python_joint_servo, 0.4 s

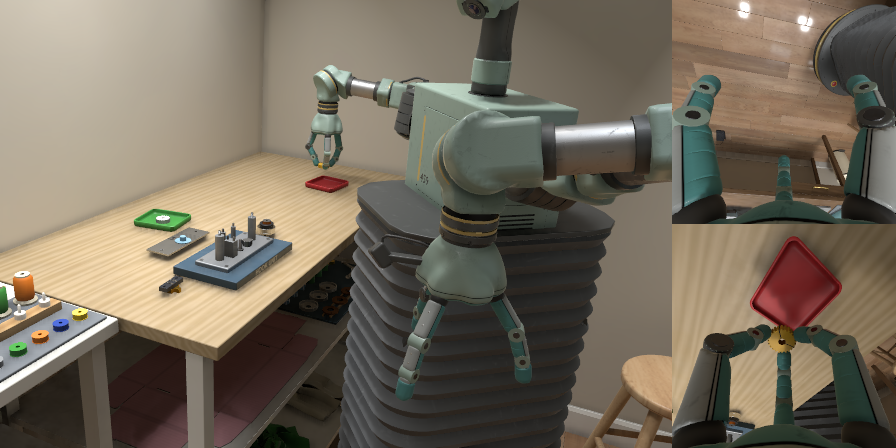R joints 98 120 -93 84 -133 116 -35, 91 -736 85, 0 1 -100, -76 65 0, 29, tips 0 -25 147, 18 11 146, -18 11 147. L joints 14 112 -13 131 -100 93 -84, 280 427 176, 0 0 -100, 0 -100 0, 142, tips 0 82 147, 71 -41 147, -71 -41 147. Torso joints 304. Base. Camera 599 954 555, -29 -89 -35, -96 29 6
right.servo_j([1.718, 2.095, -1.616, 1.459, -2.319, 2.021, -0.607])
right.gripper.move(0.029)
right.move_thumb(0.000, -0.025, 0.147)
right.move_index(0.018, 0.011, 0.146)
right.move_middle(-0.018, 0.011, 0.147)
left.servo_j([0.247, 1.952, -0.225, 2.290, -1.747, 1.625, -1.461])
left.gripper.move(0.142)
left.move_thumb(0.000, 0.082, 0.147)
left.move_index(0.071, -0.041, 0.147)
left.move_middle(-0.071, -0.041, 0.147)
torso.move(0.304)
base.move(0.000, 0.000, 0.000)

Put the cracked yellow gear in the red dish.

right.servo_j([1.815, 2.079, -1.752, 1.276, -2.305, 1.905, -0.702])
right.gripper.move(0.014)
right.move_thumb(0.000, -0.016, 0.144)
right.move_index(0.012, 0.007, 0.144)
right.move_middle(-0.011, 0.004, 0.144)
left.servo_j([0.247, 1.951, -0.227, 2.291, -1.748, 1.624, -1.460])
